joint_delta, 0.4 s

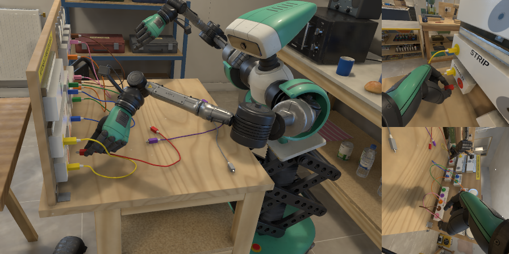R joints 148 79 -91 118 98 -64 -41, 556 -264 180, 66 -25 -71, 35 94 0, 18, tips 15 24 124, 15 70 125, 6 43 74, -10 40 66, -22 39 59. L joints 125 37 -98 83 48 -94 145, 747 262 64, 66 -1 -75, -2 -100 0, 0, tips 16 -37 124, 16 -59 125, 7 -45 63, -10 -43 56, -22 -42 51. Torso joints 88. Base. Camera 715 1016 569, -26 -83 -50, -96 25 9

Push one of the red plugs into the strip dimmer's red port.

R500500500500500500500499t500500500i500500500m500500500r500500499l500500500 L502497494486502507498499t502494499i500507498m500500500r500500500l501501501 B500500500
